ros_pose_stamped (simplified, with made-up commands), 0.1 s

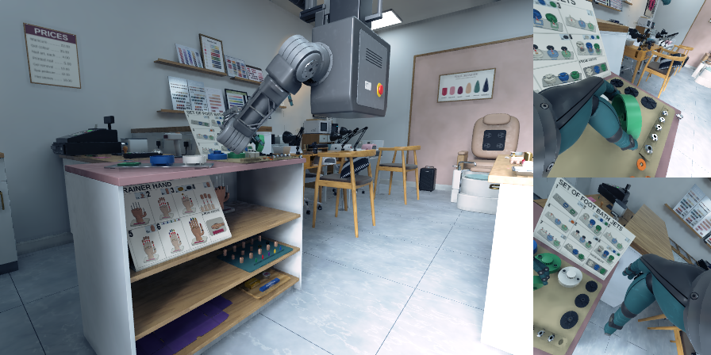R 542 -333 1101, 0 0 -100, 100 0 0, 96, tips 15 -12 123, 21 106 124, 4 106 125, -13 107 122. L 524 -111 886, -41 -56 -72, -81 59 0, 83, tips 15 2 125, 24 -96 126, 6 -96 125, -11 -43 55. Base. Camera -437 950 916, 65 -75 -15, -76 -65 0
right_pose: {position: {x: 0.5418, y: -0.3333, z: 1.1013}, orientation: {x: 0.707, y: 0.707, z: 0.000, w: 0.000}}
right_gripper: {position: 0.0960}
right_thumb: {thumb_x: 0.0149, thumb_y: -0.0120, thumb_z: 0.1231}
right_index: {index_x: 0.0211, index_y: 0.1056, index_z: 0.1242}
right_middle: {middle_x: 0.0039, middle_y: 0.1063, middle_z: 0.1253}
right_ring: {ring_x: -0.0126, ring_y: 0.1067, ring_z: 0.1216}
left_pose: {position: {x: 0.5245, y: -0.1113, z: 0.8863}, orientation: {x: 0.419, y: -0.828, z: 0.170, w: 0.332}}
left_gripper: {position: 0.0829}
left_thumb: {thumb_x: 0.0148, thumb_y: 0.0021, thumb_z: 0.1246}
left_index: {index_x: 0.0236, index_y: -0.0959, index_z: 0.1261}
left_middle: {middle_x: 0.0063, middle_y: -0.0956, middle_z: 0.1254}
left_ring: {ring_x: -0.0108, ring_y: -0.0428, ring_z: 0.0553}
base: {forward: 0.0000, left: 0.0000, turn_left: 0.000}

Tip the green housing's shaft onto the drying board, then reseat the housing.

right_pose: {position: {x: 0.5417, y: -0.3334, z: 1.1013}, orientation: {x: 0.707, y: 0.707, z: 0.000, w: 0.000}}
left_pose: {position: {x: 0.5245, y: -0.1109, z: 0.8831}, orientation: {x: 0.404, y: -0.800, z: 0.203, w: 0.395}}
left_gripper: {position: 0.0679}
left_thumb: {thumb_x: 0.0167, thumb_y: -0.0259, thumb_z: 0.1254}
left_index: {index_x: 0.0220, index_y: -0.0794, index_z: 0.1275}
left_middle: {middle_x: 0.0060, middle_y: -0.0802, middle_z: 0.1242}
left_ring: {ring_x: -0.0108, ring_y: -0.0428, ring_z: 0.0552}
base: {forward: -0.0002, left: 0.0000, turn_left: 0.000}
